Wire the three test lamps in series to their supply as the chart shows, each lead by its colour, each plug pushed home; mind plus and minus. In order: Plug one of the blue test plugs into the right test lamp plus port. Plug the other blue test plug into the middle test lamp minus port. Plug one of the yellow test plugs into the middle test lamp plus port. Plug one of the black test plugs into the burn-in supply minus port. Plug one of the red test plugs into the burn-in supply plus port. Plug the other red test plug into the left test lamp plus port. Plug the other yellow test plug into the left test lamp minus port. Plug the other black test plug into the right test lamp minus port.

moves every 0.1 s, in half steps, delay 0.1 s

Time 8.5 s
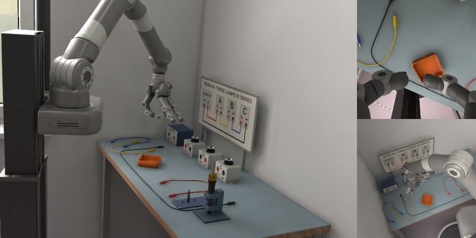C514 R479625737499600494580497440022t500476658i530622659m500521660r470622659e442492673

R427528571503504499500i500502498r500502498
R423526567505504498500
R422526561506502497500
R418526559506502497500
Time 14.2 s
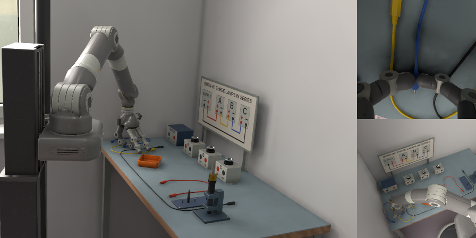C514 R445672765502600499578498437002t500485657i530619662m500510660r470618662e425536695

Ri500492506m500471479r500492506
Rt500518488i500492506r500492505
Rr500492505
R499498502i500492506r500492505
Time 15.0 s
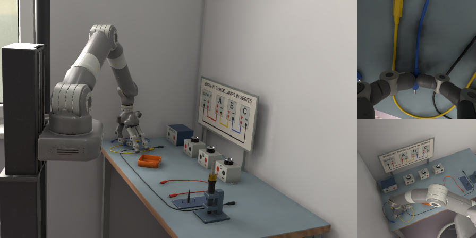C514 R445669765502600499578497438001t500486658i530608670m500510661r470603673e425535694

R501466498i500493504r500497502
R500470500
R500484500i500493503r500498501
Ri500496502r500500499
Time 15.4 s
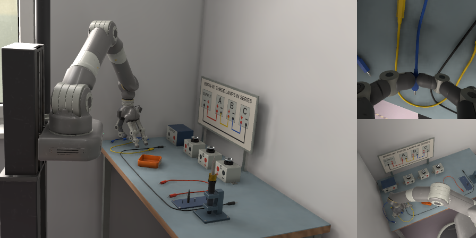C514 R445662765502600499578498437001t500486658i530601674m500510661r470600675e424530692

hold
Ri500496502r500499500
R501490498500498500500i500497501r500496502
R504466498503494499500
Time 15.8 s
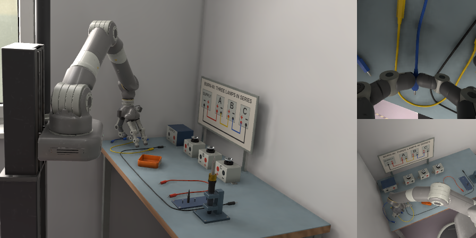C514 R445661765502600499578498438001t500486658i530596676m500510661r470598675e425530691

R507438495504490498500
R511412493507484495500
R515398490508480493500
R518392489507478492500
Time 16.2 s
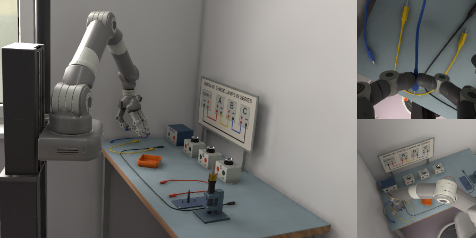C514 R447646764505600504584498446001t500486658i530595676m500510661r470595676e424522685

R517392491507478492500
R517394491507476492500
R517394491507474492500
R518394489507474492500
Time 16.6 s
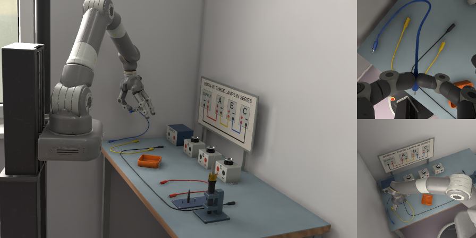C514 R451619762510599512593495464001t500486658i530595676m500510661r470595676e423506668

R519394490507474492500
R519394490507474492500
R520394489505474491500
R521396487506474490500
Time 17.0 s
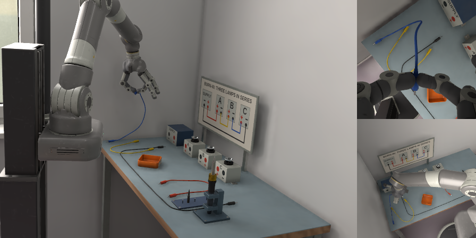C514 R455598760513597520598491481001t500486658i530595676m500510661r470595676e423499658

R521396487506472490500
R526396483505472491500
R530398480505472491500
R534400476506472490500
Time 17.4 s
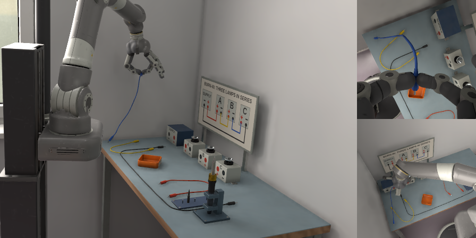C514 R461575756515595527599484502001t500486658i530595676m500510661r470595676e422494646

R537404471504470489500
R544410463504470489500
R552420456505472491500
R563434446505470491500
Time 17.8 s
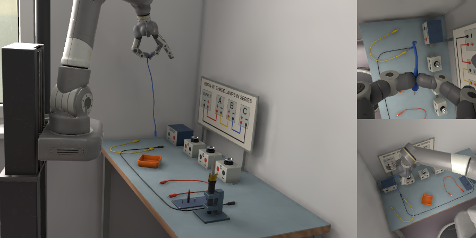C514 R470554749516592535594475524001t500486658i530595676m500510661r470595676e422490635

R571452437504470489500
R575474428504470489500
R577490424504470489500
R577502422503472490500
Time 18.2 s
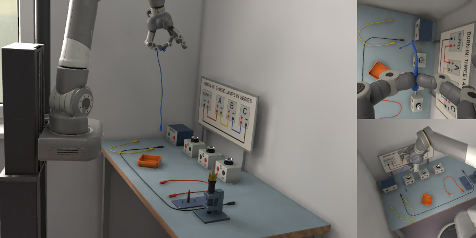C514 R486545735514590542583466544001t500486658i530595676m500510661r470595676e421488625

R573510420503472490500
R570518418503470490500
R568528417503470490500
R565534417504470489500
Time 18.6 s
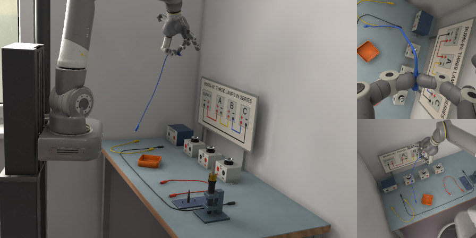C514 R502548717511587547569459560001t500486658i530595676m500510661r470595676e421487619

R562540420504470489500
R559546421503472490500
R558556427502472492500
R555568435503472490500
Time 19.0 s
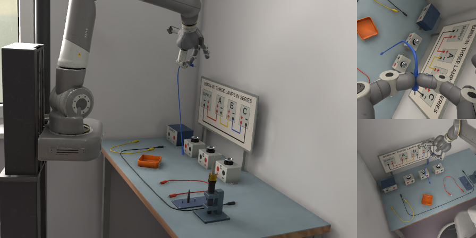C514 R515557699507585552550452572001t500486658i530595676m500510661r470595676e423487617

R550578444505472491500
R544586456505472491500
R536596472505472491500
R529604489505472491500
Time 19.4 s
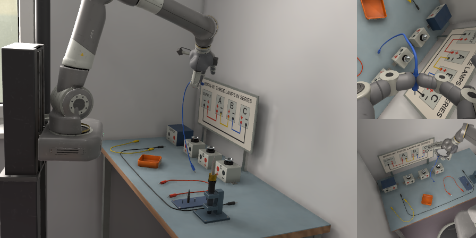C514 R526575688500582557530446579001t500486658i530595676m500510661r470595676e433489622

R522606498505474491500e568526539
R516606504504474493500
R511606504506474494500
R508608498507476492500
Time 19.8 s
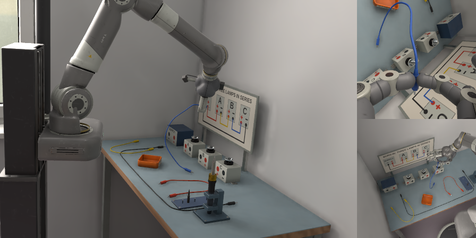C514 R530599688492580559510442581001t500486658i530595676m500510661r470595676e449495630

R506608490508474493500
R503606483508476493500
R503606479507478495500e569550507
R500604472507478495500e570554503
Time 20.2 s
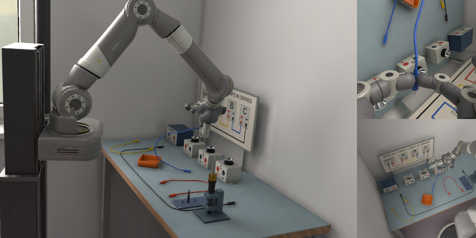C514 R531624685484577561492437577001t500486658i530595676m500510661r470595676e466505633

R497602469507478495500e570558494
R497602464507480495500e569562488
R504602465507480495500
R511602472506480497500e574578464
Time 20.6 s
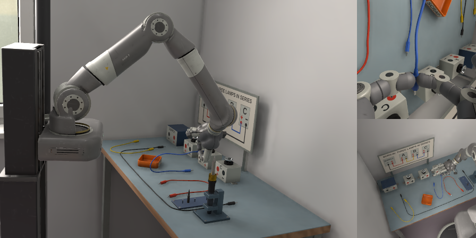C514 R531650678474574563475432569001t500486658i530595676m500510661r470595676e486523631

R523588483505484498500e569578447
R538554501504492498500e550562452
R539524513e528540470
R522508510
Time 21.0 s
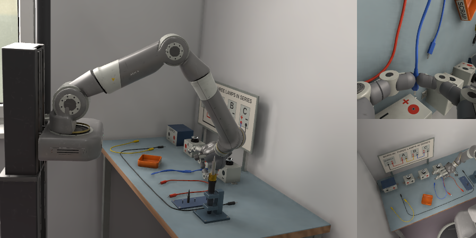C514 R538663677470572563469430565001t500486658i530595676m500510661r470595677e498537621

hold
hold
hold
R511500509
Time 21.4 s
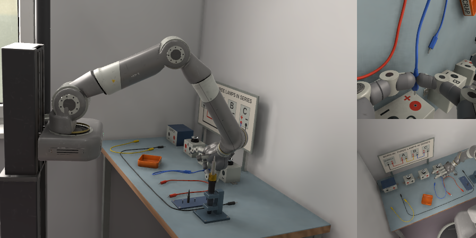C514 R539664677470572563469431565001t500486658i530595676m500510661r470595677e498537621

R521500516
R519502515
R516500509
R513500505
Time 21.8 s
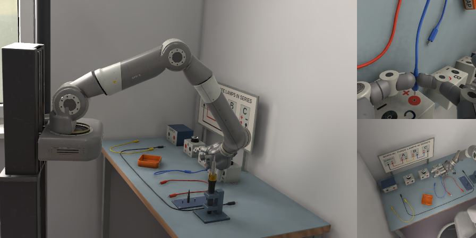C514 R542664680470572562469431565001t500486658i530595676m500510661r470595677e499539623

R511500504
R509500505
R509498505
R509500505
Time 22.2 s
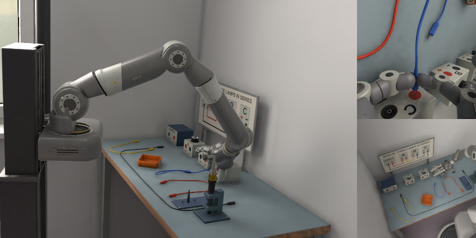C514 R545664681471572563469431565001t500486658i530595676m500510661r470595677e500541623

R511500504
hold
hold
hold
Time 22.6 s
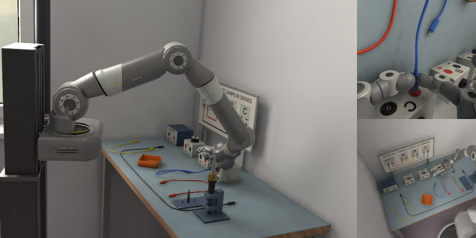C514 R546664682470572562469431565001t500486658i530595676m500510661r470595677e500542624

R508498502
R513498505
R518496505
R519494506
R518496505
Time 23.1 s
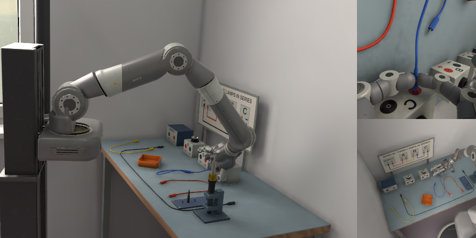C514 R547664682470572562469431565001t500486658i530595676m500510661r470595677e501543624

hold
hold
R506498501
R500500500
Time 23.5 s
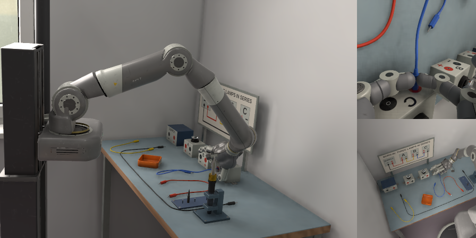C514 R548664683470572562469431565001t500486658i530595676m500510661r470595677e501544624

R498500499
hold
hold
Rt500510494m500484490
R501500498502500501500t500501500m500499500
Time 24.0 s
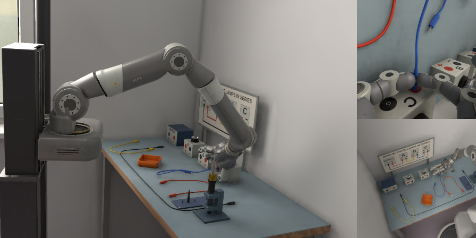C514 R548664683471572563469431565001t500486658i530595676m500510661r470595677e501543624

Rt500498500m500501500
Rt500497500m500503500
Rt500496500m500504500
Rt500492499i500508496m500509499r500508496
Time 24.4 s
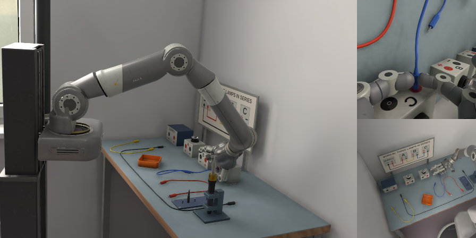C514 R548664682470572563469430565006t500483658i530595676m500513661r470595677e501544623

Rt500492499i500518490m500511499r500517491
Rt500494500i500520488m500508499r500517490
Ri500518488r500516490
Ri500513490m500501500r500512491
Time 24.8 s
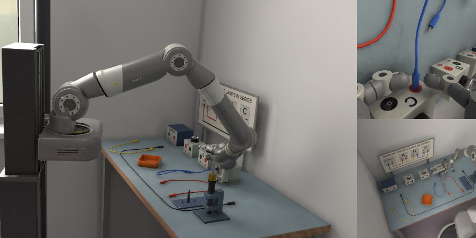C514 R548664682470572563469430565023t500476658i530615665m500522660r470612667e501544623

Ri500509493r500512491
Ri500506495r500506495
Rr500505496
Rr500503497
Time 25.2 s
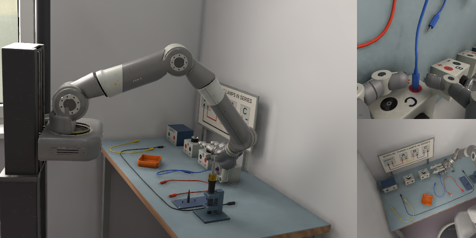C514 R548664682470572563470430565024t500476658i530623658m500522660r470622659e501544624

hold
Rr500503498
Rr500504496
Rr500503497
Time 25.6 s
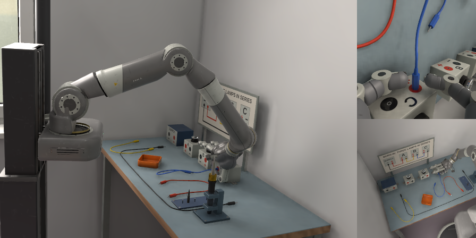C514 R548664682470572563470430565024t500476658i530624657m500522660r470623658e501544624

hold
hold
R491476492
R482452487498500499500
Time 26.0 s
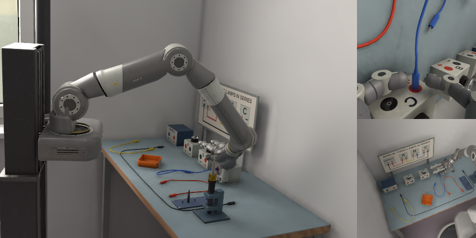C514 R547662682470572563470430565024t500476658i530624657m500522660r470625657e500542623

R475440483489506496500e456426512
R470444488478512494500
R463460500472516493500
R461480508470518492500
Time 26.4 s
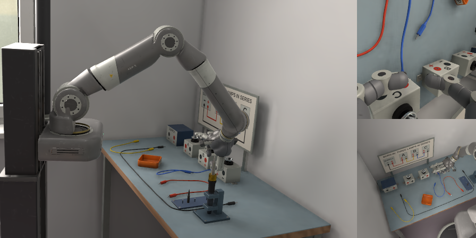C514 R542651679477579556472439574024t500476658i530624657m500522660r470625657e492528626

R459496516469518494500
R459506523467518493500
R460510526467520493500
R458508525469520494500
